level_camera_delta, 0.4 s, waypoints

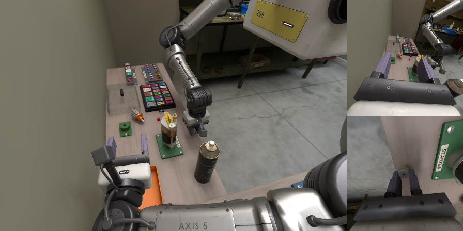R 103 549 489, 0 100 0, -95 0 -32, 21. L -98 323 240, -15 0 99, 99 0 15, 62. Base. Camera 591, 2 69 73, 100 -3 0

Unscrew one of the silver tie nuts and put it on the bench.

R500526500500506500479 L500500500
